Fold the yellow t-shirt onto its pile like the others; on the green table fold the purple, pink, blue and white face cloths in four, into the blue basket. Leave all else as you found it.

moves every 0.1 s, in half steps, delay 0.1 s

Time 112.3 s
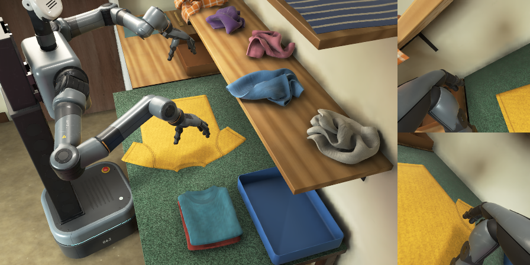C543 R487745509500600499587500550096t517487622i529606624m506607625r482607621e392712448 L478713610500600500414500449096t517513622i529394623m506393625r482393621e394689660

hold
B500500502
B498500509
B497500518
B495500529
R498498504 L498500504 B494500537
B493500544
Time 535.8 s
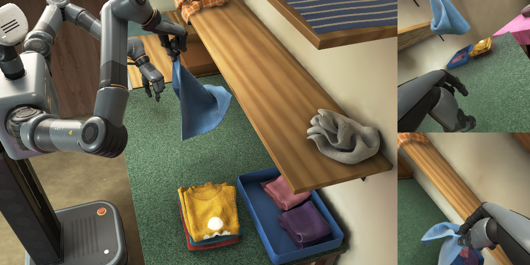C543 R479648493508599493590496544000t514543624i524554626m506545564r486543557e439653414 L450734563510597479427521565027t517483624i526424625m506456575r487460566e352662622

R487560499505510504500
R490562498503510503500
R492562499503510503500
R494560500505510504500
R496558500504508506500
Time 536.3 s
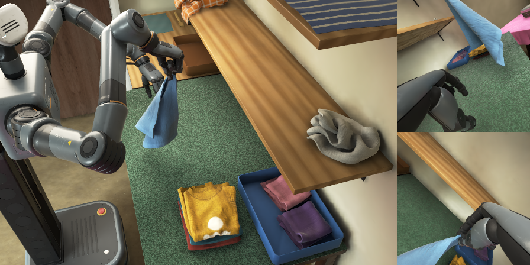C543 R476665493503600497594498535000t514543624i524554626m506545564r486543557e437660408 L450734563510597480427521565027t517483624i526424625m506456575r487460566e352662622

R498556499503508503500
R498548499501508503500
R498538499501506503500
R498530499502504501500
R500520500502502501500e495504491
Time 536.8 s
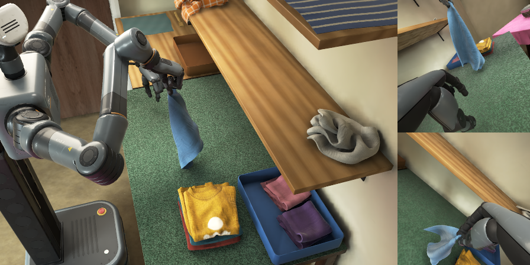C543 R475678493500600499596500528000t514543624i524554626m506545564r486543557e436666404 L450734563510597480427521565027t517483624i526424625m506456575r487460566e352662622

R500510500e496498494
hold
hold
hold
hold
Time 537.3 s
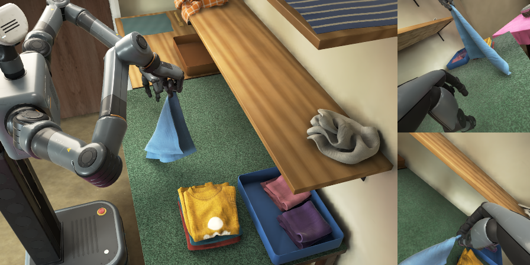C543 R475680493500600500596500528000t514543624i524554626m506545564r486543557e435666403 L450734563510597480427521565027t517483624i526424625m506456575r487460566e352662622

hold
hold
hold
hold
hold
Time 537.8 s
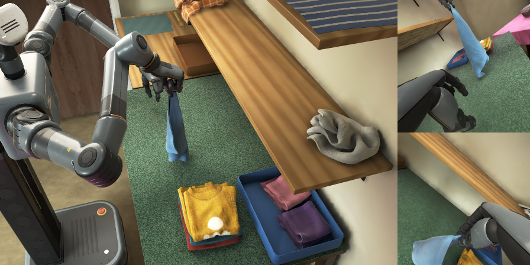C543 R475680493500600500596500528000t514543624i524554626m506545564r486543557e435666403 L450734563510597480427521565027t517483624i526424625m506456575r487460566e352662622

hold
hold
hold
hold
hold
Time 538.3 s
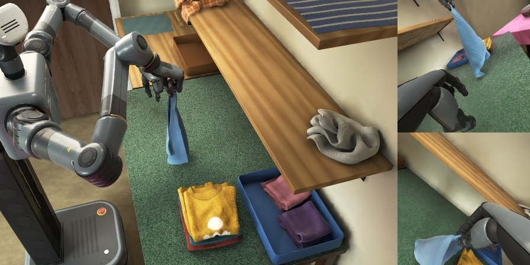C543 R475680493500600500596500528000t514543624i524554626m506545564r486543557e435666403 L450734563510597480427521565027t517483624i526424625m506456575r487460566e352662622

hold
hold
hold
hold
hold
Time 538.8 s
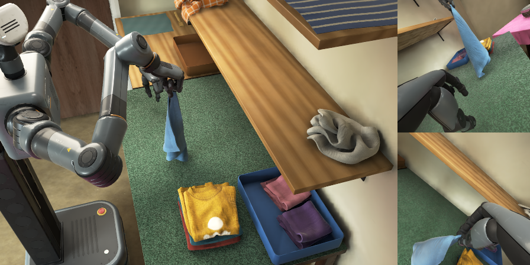C543 R475680493500600500596500528000t514543624i524554626m506545564r486543557e435666403 L450734563510597480427521565027t517483624i526424625m506456575r487460566e352662622

hold
hold
hold
hold
hold
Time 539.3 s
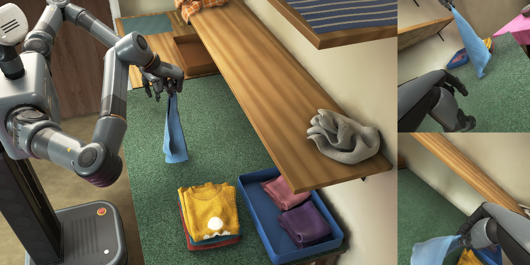C543 R475680493500600500596500528000t514543624i524554626m506545564r486543557e435666403 L450734563510597480427521565027t517483624i526424625m506456575r487460566e352662622

hold
hold
hold
hold
hold
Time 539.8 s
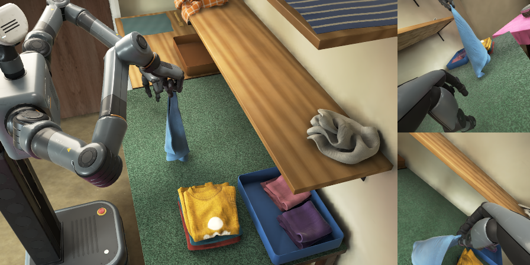C543 R475680493500600500596500528000t514543624i524554626m506545564r486543557e435666403 L450734563510597480427521565027t517483624i526424625m506456575r487460566e352662622

hold
hold
hold
hold
hold
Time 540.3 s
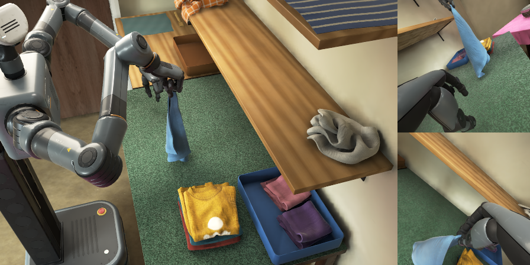C543 R475680493500600500596500528000t514543624i524554626m506545564r486543557e435666403 L450734563510597480427521565027t517483624i526424625m506456575r487460566e352662622

hold
hold
hold
hold
hold
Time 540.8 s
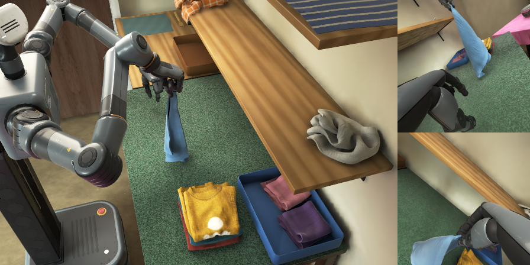C543 R475680493500600500596500528000t514543624i524554626m506545564r486543557e435666403 L450734563510597480427521565027t517483624i526424625m506456575r487460566e352662622

hold
hold
hold
hold
hold
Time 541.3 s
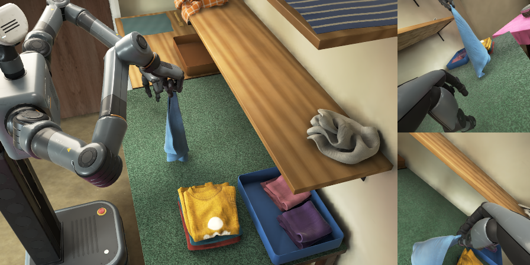C543 R475680493500600500596500528000t514543624i524554626m506545564r486543557e435666403 L450734563510597480427521565027t517483624i526424625m506456575r487460566e352662622

hold
hold
hold
hold
hold
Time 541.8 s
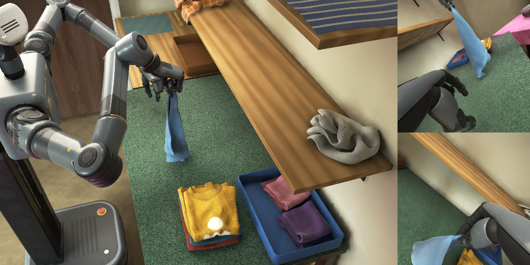C543 R475680493500600500596500528000t514543624i524554626m506545564r486543557e435666403 L450734563510597480427521565027t517483624i526424625m506456575r487460566e352662622

hold
hold
hold
hold
hold
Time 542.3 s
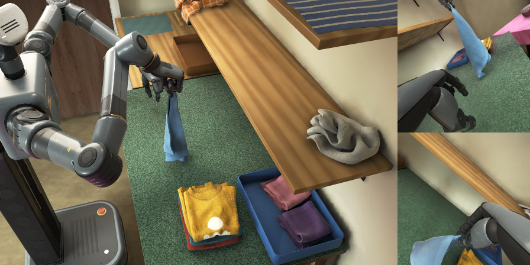C543 R475680493500600500596500528000t514543624i524554626m506545564r486543557e435666403 L450734563510597480427521565027t517483624i526424625m506456575r487460566e352662622

hold
hold
hold
hold
hold
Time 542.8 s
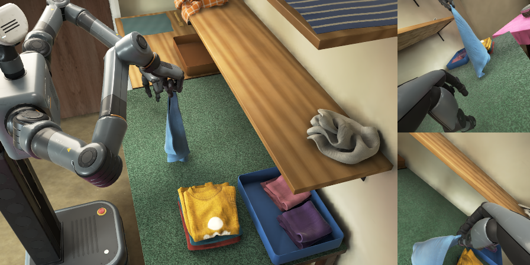C543 R475680493500600500596500528000t514543624i524554626m506545564r486543557e435666403 L450734563510597480427521565027t517483624i526424625m506456575r487460566e352662622

hold
hold
hold
hold
hold
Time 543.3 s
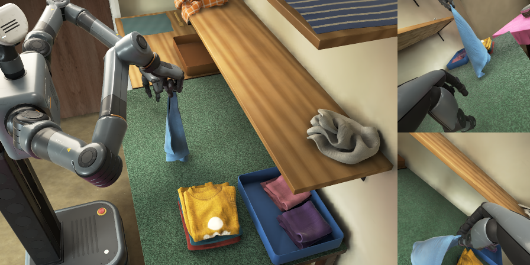C543 R475680493500600500596500528000t514543624i524554626m506545564r486543557e435666403 L450734563510597480427521565027t517483624i526424625m506456575r487460566e352662622

hold
hold
hold
hold
hold
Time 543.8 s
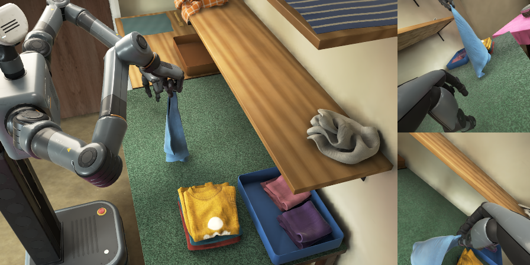C543 R475680493500600500596500528000t514543624i524554626m506545564r486543557e435666403 L450734563510597480427521565027t517483624i526424625m506456575r487460566e352662622

hold
hold
hold
hold
hold
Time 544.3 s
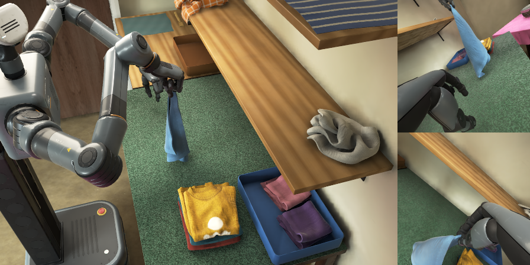C543 R475680493500600500596500528000t514543624i524554626m506545564r486543557e435666403 L450734563510597480427521565027t517483624i526424625m506456575r487460566e352662622

hold
R500500500498502499500
R500500500496504498500
R502500501494508498500
R502498501490510498500
R502498501488510497500
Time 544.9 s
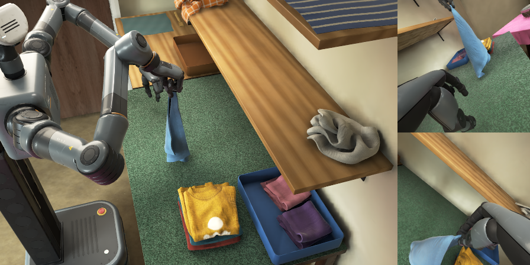C543 R475680493501600496597500524000t514543624i524554626m506545564r486543557e436666404 L450734563510597480427521565027t517483624i526424625m506456575r487460566e352662622

R504500502486512497500
R504498500484514498500e512478524
R504498500484516498500e507464525
R504498500484516496500e506462528
R504498502483516495500e506464528
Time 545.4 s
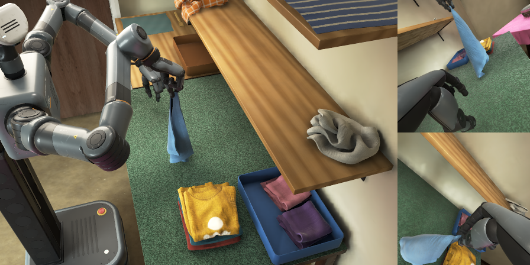C543 R477680493502598482599500511000t514543624i524554626m506545564r486543557e439660411 L450734563510597480427521565027t517483624i526424625m506456575r487460566e352662622

R504500500482516497500e505464530
R506500500484518498500e504466532
R506500500484516496500e502468531
R504498500483516495500e500466532
R504498500482516497500e499464534
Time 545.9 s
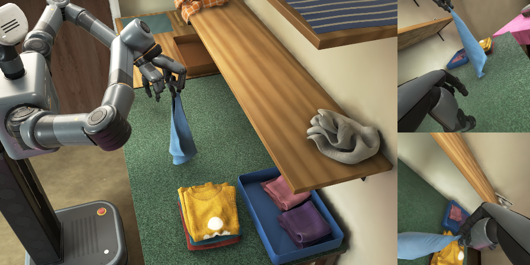C543 R478680492501594466600497495000t514543624i524553626m506545564r486543557e440651420 L450734563510597480427521565027t517483624i526424625m506456575r487460566e352662622

R506500502484516498500e495458535
R506500500484516496500e488450534
R504500500484516496500e485450537
R504500500484516498500e485452542
R504500500482516497500e484456545
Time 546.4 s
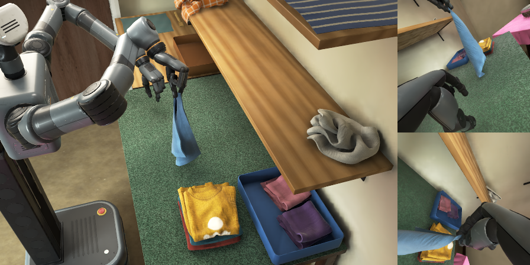C543 R479680492497588452598493480000t514543624i524553626m506545564r486543557e438639429 L450734563510597480427521565027t517483624i526424625m506456575r487460566e352662622

R506498500483516495500e483460547
R506500500484516496500e482464549
R506500500484516498500e481466551
R505500498484516498500e483472553
R505500498483516495500e481476553
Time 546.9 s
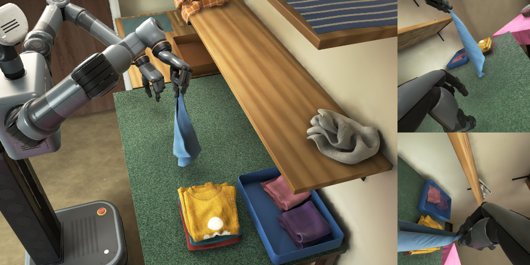C543 R481680491490579439593486467000t514543624i524553626m506545564r486543557e434628443 L450734563510597480427521565027t517483624i526424625m506456575r487460566e352662622

R506500500483516495500e480480554
R506498500486516497500e483484553
R504500500486514497500e483488547
R503500499488512497500e485494542
R503500499490510498500e488496534
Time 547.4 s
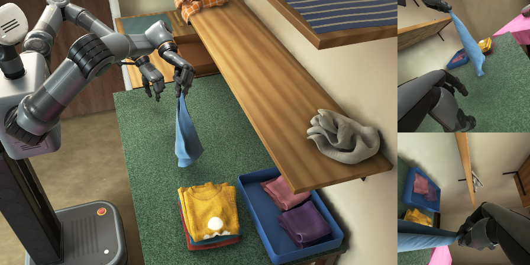C543 R482679491483569430587477456000t513543624i524553626m506545564r486543557e429623457 L450734563510597480427521565027t517483624i526424625m506456575r487460566e352662622

R503500499494506500500
R503500499496504498500e492498519
R501500498496502498500
hold
R500498500500500500500
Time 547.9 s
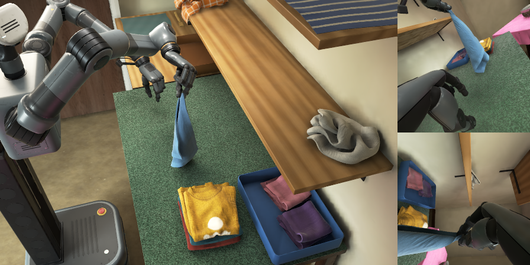C543 R483679491480566427585474453000t513543624i524553626m506545564r486543557e426622464 L450734563510597480427521565027t517483624i526424625m506456575r487460566e352662622

hold
hold
hold
hold
hold
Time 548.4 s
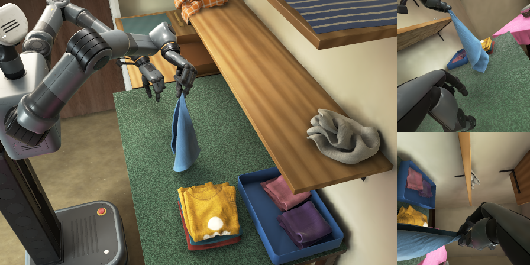C543 R483679491480566427584474453000t513543624i524553626m506545564r486543557e426622464 L450734563510597480427521565027t517483624i526424625m506456575r487460566e352662622

hold
hold
hold
hold
hold
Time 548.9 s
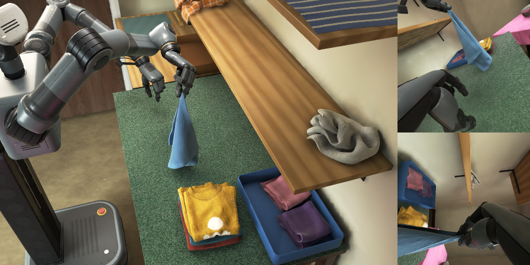C543 R483679491480566427585474453000t513543624i524553626m506545564r486543557e426622464 L450734563510597480427521565027t517483624i526424625m506456575r487460566e352662622

hold
hold
hold
hold
hold
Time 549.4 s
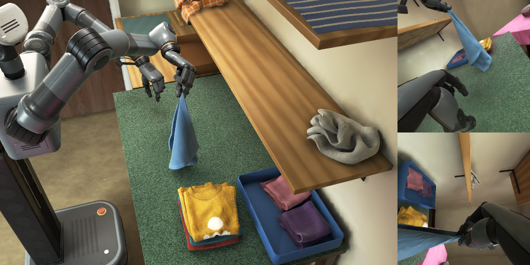C543 R483679491480566427584474453000t513543624i524553626m506545564r486543557e426622464 L450734563510597480427521565027t517483624i526424625m506456575r487460566e352662622

hold
hold
hold
hold
hold
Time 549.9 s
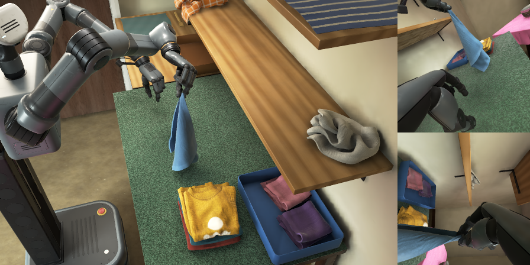C543 R483679491480566427584474453000t513543624i524553626m506545564r486543557e426622464 L450734563510597480427521565027t517483624i526424625m506456575r487460566e352662622

hold
hold
hold
hold
hold
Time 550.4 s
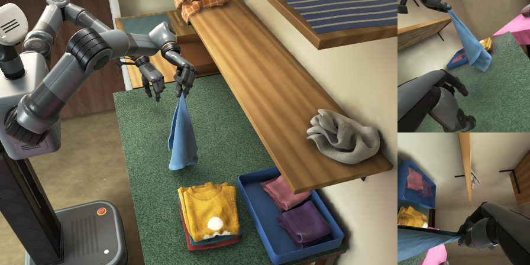C543 R483679491480566427584474453000t513543624i524553626m506545564r486543557e426622464 L450734563510597480427521565027t517483624i526424625m506456575r487460566e352662622

hold
hold
hold
hold
hold
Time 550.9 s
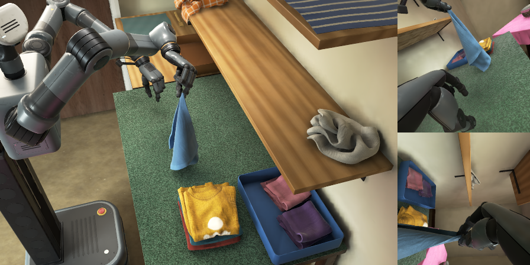C543 R483679491480566427585474453000t513543624i524553626m506545564r486543557e426622464 L450734563510597480427521565027t517483624i526424625m506456575r487460566e352662622

hold
hold
hold
hold
hold
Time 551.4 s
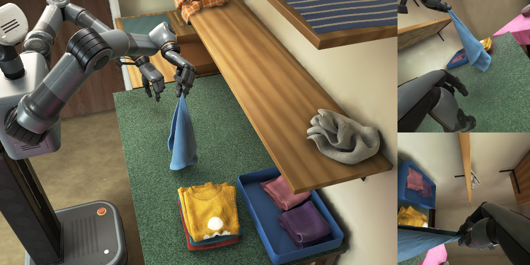C543 R483679491480566427585474453000t513543624i524553626m506545564r486543557e426622464 L450734563510597480427521565027t517483624i526424625m506456575r487460566e352662622

hold
hold
hold
hold
hold
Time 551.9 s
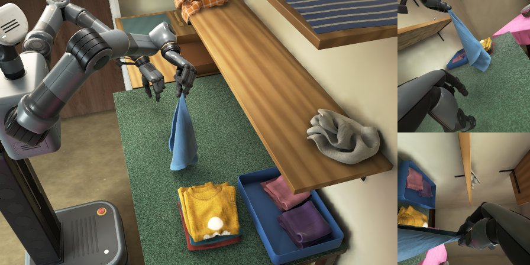C543 R483679491480566427585474453000t513543624i524553626m506545564r486543557e426622464 L450734563510597480427521565027t517483624i526424625m506456575r487460566e352662622

hold
hold
hold
hold
hold
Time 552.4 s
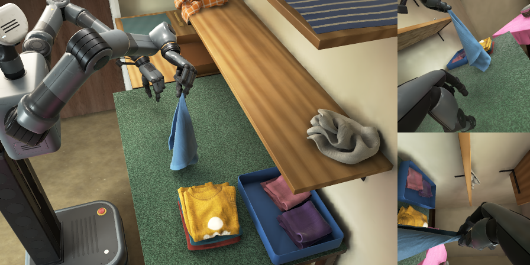C543 R483679491480566427585474453000t513543624i524553626m506545564r486543557e426622464 L450734563510597480427521565027t517483624i526424625m506456575r487460566e352662622

hold
hold
hold
hold
hold
hold
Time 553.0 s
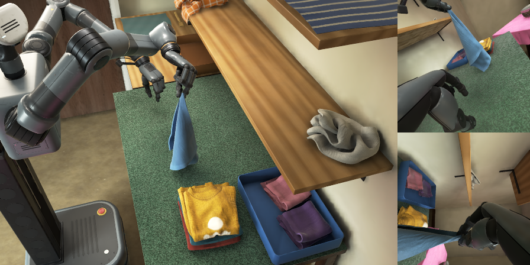C543 R483679491480566427584474453000t513543624i524553626m506545564r486543557e426622464 L450734563510597480427521565027t517483624i526424625m506456575r487460566e352662622

hold
hold
hold
L497498490503500499500t500496500i500505500
L495496476506500496500t500494500i500506500
L492492462509500493500i500506500
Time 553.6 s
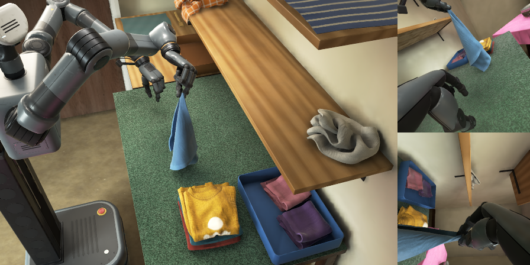C543 R483679491480566427585474453000t513543624i524553626m506545564r486543557e426622464 L449734562510598480427521565026t517483624i526425625m506456575r487460566e352662622

L488490450512502492500t500495500i500504500
L484488438515502491500t500497499i500504499
L485486431516502487500t500492498i499508498m500500498r500500498
L489488442513502488500t500499500i500501500m500500501r500500501
L496492457508500490500m500500501r500500501e526498495
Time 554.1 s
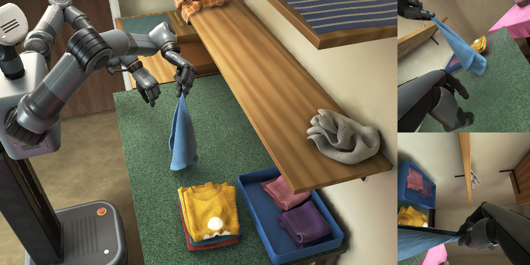C543 R483679491480566427584474453000t513543624i524553626m506545564r486543557e426622464 L446731548518598492430518569013t517475623i525434624m506456574r487460566e354664622

L497494464507500492500m500500501e530462491
L496494466507500494500e535442482
L496492457509502493500i500499500e545440475
L496490440515502489500e566440464
L501488429521500487500e584446452
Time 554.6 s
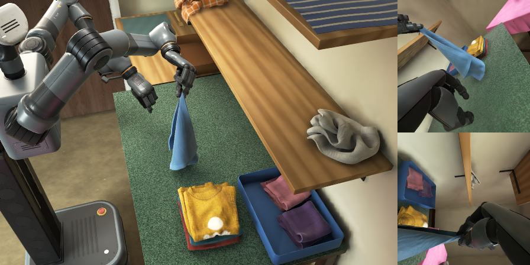C543 R483679491480566427585474453000t513543624i524553626m506545564r486543557e426622464 L446729537525597500432517571014t517475624i525433625m506456575r487460567e364654618

L507488425521500485500e588462447
L512488423519502484500e588478443
L516488424518504483500e584482437
L516488429518504482500
L516490429520502482500
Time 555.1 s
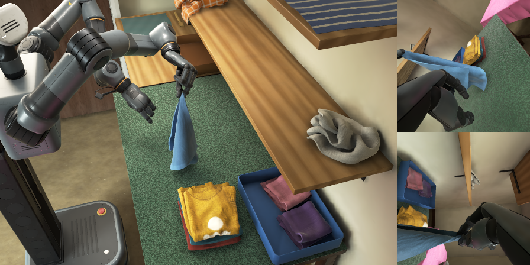C543 R483679491480566427585474453000t513543624i524553626m506545564r486543557e426622464 L449726517539591518435513575015t517475624i525432625m506456575r487460567e387644603

L517490427520502482500
L517490427520504482500e558482405
L519492428520504482500e549482401
L518492430518502482500e540488402
L514492434518502483500e531494409
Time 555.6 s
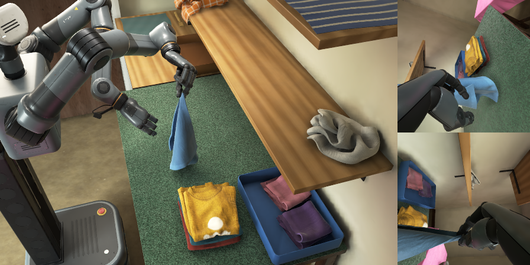C543 R483679491480566427585474453000t513543624i524553626m506545564r486543557e426622464 L454723498553578533439509578015t517475624i525432625m506456575r487460567e405640578

L513494443515504484500e521496422
L513496453512504487500
L509498467509502493500
L504496480506500496500
L501498492502500496500
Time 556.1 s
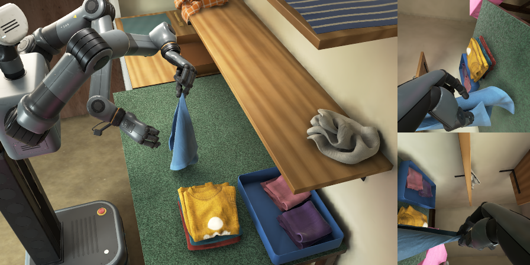C543 R483679491480566427584474453000t513543624i524553626m506545564r486543557e426622464 L458721483563566542441505581015t517475624i525432625m506456575r487460567e410639558

hold
hold
hold
L502500501503500499500
L504498502
